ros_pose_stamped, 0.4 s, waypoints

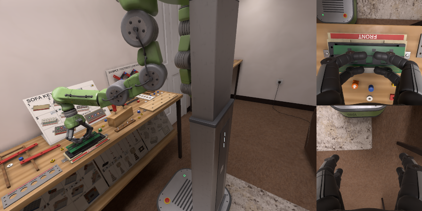R 68 -424 624, -1 0 -100, 100 -1 -1, 126, tips 18 -74 147, 18 74 147, -18 74 147, -18 -74 147. L 458 409 869, -21 0 -98, 0 100 0, 11, tips 18 15 129, 18 -12 127, -18 -18 130, -18 18 130. Base. Camera -275 609 1330, 60 -68 -43, -78 -62 -9
right_pose: {position: {x: 0.0678, y: -0.4243, z: 0.6241}, orientation: {x: -0.709, y: -0.705, z: 0.003, w: 0.001}}
right_gripper: {position: 0.1261}
right_thumb: {thumb_x: 0.0184, thumb_y: -0.0739, thumb_z: 0.1467}
right_index: {index_x: 0.0184, index_y: 0.0737, index_z: 0.1467}
right_middle: {middle_x: -0.0184, middle_y: 0.0737, middle_z: 0.1467}
right_ring: {ring_x: -0.0184, ring_y: -0.0737, ring_z: 0.1467}
left_pose: {position: {x: 0.4583, y: 0.4089, z: 0.8693}, orientation: {x: 0.003, y: -0.995, z: 0.000, w: 0.104}}
left_gripper: {position: 0.0114}
left_thumb: {thumb_x: 0.0184, thumb_y: 0.0154, thumb_z: 0.1286}
left_index: {index_x: 0.0184, index_y: -0.0120, index_z: 0.1269}
left_middle: {middle_x: -0.0184, middle_y: -0.0176, middle_z: 0.1297}
left_ring: {ring_x: -0.0184, ring_y: 0.0179, ring_z: 0.1296}
base: {forward: 0.0000, left: 0.0000, turn_left: 0.000}

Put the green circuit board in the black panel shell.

right_pose: {position: {x: 0.0673, y: -0.4246, z: 0.6240}, orientation: {x: -0.713, y: -0.701, z: 0.004, w: 0.000}}
right_index: {index_x: 0.0184, index_y: 0.0736, index_z: 0.1467}
right_middle: {middle_x: -0.0184, middle_y: 0.0736, middle_z: 0.1467}
right_ring: {ring_x: -0.0184, ring_y: -0.0736, ring_z: 0.1467}
left_pose: {position: {x: 0.4599, y: 0.4048, z: 0.8681}, orientation: {x: 0.005, y: -0.994, z: -0.001, w: 0.105}}
left_gripper: {position: 0.0118}
left_thumb: {thumb_x: 0.0184, thumb_y: 0.0155, thumb_z: 0.1286}
left_index: {index_x: 0.0184, index_y: -0.0123, index_z: 0.1267}
left_middle: {middle_x: -0.0184, middle_y: -0.0118, middle_z: 0.1268}
left_ring: {ring_x: -0.0184, ring_y: 0.0120, ring_z: 0.1266}
base: {forward: 0.0000, left: 0.0001, turn_left: 0.000}
